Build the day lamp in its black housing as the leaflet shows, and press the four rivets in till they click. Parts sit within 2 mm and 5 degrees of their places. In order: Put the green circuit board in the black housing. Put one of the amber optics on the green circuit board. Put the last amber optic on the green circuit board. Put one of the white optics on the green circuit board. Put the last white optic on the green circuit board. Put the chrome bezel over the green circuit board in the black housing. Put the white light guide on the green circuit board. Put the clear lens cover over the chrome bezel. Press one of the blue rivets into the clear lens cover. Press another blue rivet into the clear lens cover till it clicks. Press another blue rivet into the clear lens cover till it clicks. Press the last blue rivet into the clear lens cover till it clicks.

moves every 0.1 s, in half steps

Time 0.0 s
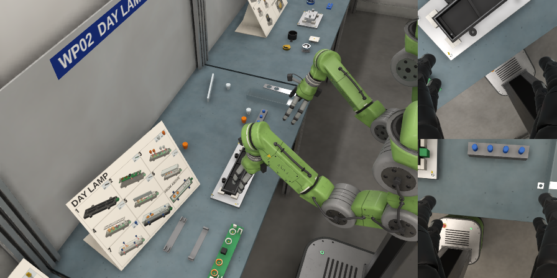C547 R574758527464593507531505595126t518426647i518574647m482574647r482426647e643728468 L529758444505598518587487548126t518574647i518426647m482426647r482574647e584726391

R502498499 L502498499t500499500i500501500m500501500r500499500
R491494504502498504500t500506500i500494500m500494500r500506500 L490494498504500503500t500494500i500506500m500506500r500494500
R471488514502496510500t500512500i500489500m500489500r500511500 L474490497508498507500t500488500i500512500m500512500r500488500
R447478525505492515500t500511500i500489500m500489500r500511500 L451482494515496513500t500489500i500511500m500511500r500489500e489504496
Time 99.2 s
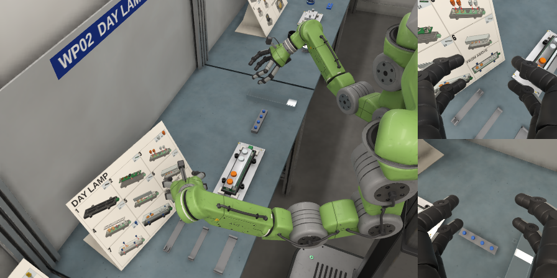C547 R538730552425565495493500600071t518456647i518543647m482544647r482457647e617714489 L470732421481565574597500525060t518538647i518462647m482462646r482538646e554719373

R548580550501530497500
R545578549501532497500
R545578549501532497500
R546578551501532497500
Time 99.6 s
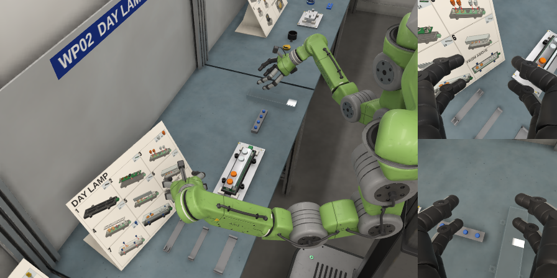C547 R549749565427567513517501598071t518456647i518543647m482544647r482457647e620720486 L470732421481565574597500525060t518538647i518462647m482462646r482538646e554719373

R548580550501532497500
R544580548501530497500
R540582543501528497500
R535580537501524497500
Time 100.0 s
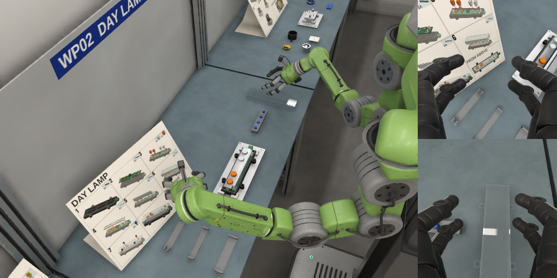C547 R558766575432568527537501593071t518456647i518543647m482544647r482457647e622725484 L470732421481565574597500525060t518538647i518462647m482462646r482538646e554719373

R524568522502516499500
R511552510
R504528503502504499500
R503508501
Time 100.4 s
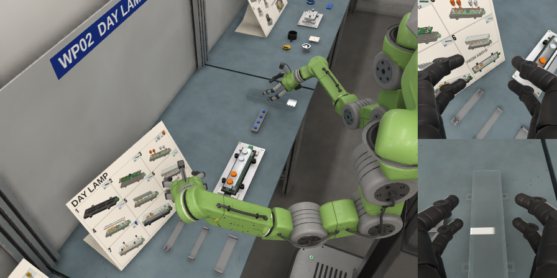C547 R560775578434568531542500591071t518456647i518543647m482544647r482457647e623728484 L470732421481565574597500525060t518538647i518462647m482462646r482538646e554719373

hold
hold
R499512498e499490503 Le503490501
R499528498e499494503
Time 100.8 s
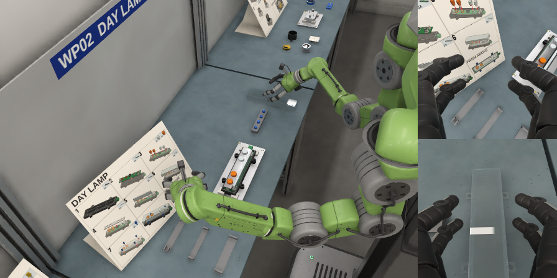C547 R560777578434568531542500591071t518456647i518543647m482544647r482457647e623728484 L470732421481565574597500525060t518538647i518462647m482462646r482538646e555719373

R501534497e499502503
R503532496t500502500i500497500m500497500r500503500
R500516500501500502500t500508500i500492500m500492500r500508500
R502506499t500512500i500488500m500488500r500512500
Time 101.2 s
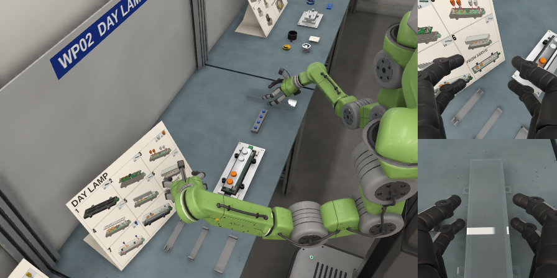C547 R559783578433568531542500591061t518461647i518539647m482539647r482461647e622729485 L470732421481565574597500525060t518538647i518462647m482462646r482538646e555718373

R501502497t500508500i500493500m500493500r500507500 L504498498
Rt500504499i500493499m500493499r500507499
Rt500506498i500489497m500487497r500513497
Rt500511497i500482495m500479495r500521495
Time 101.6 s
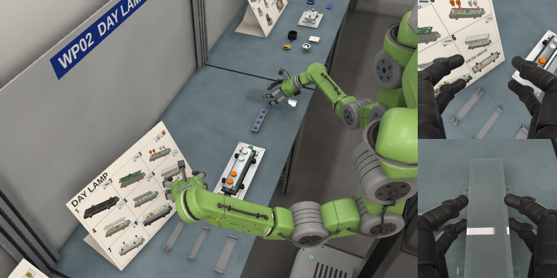C547 R560783577433568531542500591040t518471646i518527645m482535646r482465647e622729485 L471732421481565574597500525060t518538647i518462647m482462646r482538646e555718373

R502498499i500485496m500479495
Ri500492499m500480496
Rt500494502i500512504m500495500r500505500
Rm500494500
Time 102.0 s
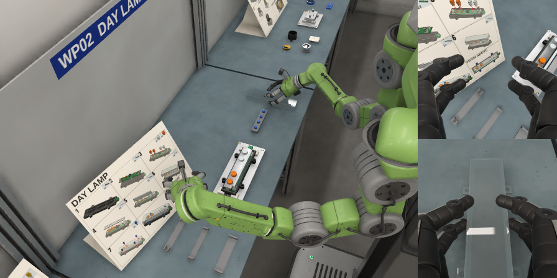C547 R560783577433568531542500591033t518474645i518522645m482535647r482465647e622729485 L470732421481565574597500525060t518538647i518462647m482462646r482538646e555718373

Rt500494502m500493500r500507500
R502496499m500492500
R502480499m500491499r500509499
R501460497500498500500m500490499r500510499
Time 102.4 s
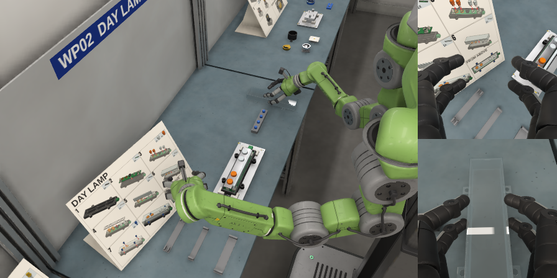C547 R560780577433568531542500591043t518470646i518529647m482535647r482465647e623728484 L470732421481565574597500525060t518538647i518462647m482462646r482538646e555718373

R497434488500494500500m500489498r500511498
R490418474500490500500m500488498r500512498
R480426448500478500500m500487498r500513498
R469448424500468500500m500486498r500514498
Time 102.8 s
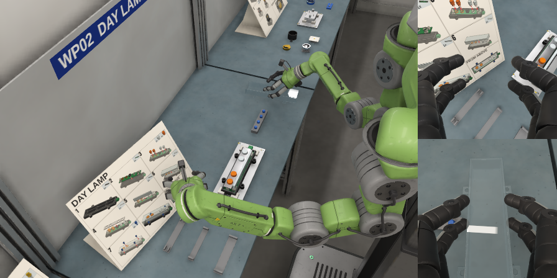C547 R557766570431568524532499595043t518470646i518530647m482535647r482465647e623725482 L471732421481565574597500525060t518538647i518462647m482462646r482538646e555718373

R463472411500462500500
R460488410498460501500m500485497r500515497
R459496409498458501500m500484497r500516497
R461498408498458501500m500483496r500517496
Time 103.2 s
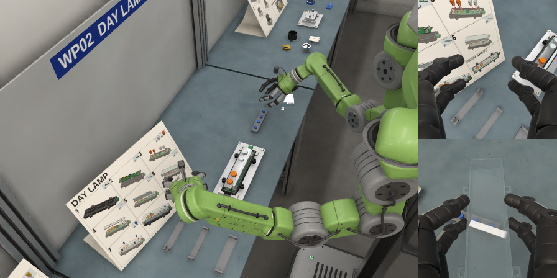C547 R549764553427568506508500600043t518470646i518530647m482534647r482465647e623724477 L470732421481565574597500525060t518538647i518462647m482462646r482538646e555718373

R463498407498458501500m500482496r500518496
R463500407498458501500
R461498408500458500500m500481496r500519496
R461498408500460500500m500480495r500520495
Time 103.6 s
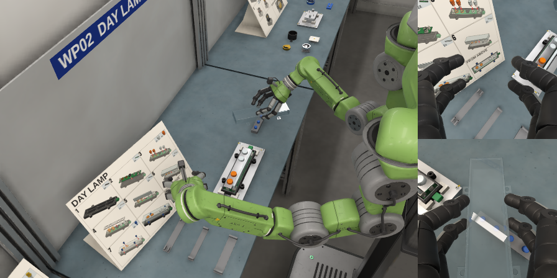C547 R540764531429569483476499597043t518470646i518530647m482534647r482466647e622724475 L470732421481565574597500525060t518538647i518462647m482462646r482538646e555718373

R462498410498460501500r500521495
R464500409498458501500m500479495
R464498409498458501500m500478494r500522494
R461498408498460501500m500477494r500523494
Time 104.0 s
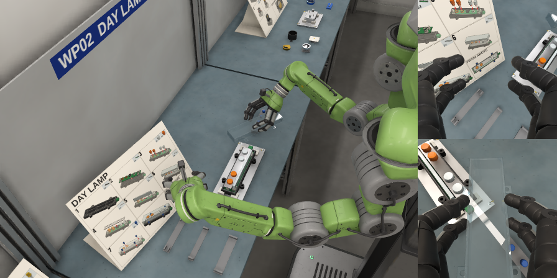C547 R533764512437568464450500587043t518470646i518530647m482534647r482466647e620723474 L470732421481565574597500525060t518538647i518462647m482462646r482538646e555718373

R461498408498460501500r500524494
R461498408500460500500m500476493r500524493
R464498409500460500500m500475493r500525493
R464498409498460501500r500526493
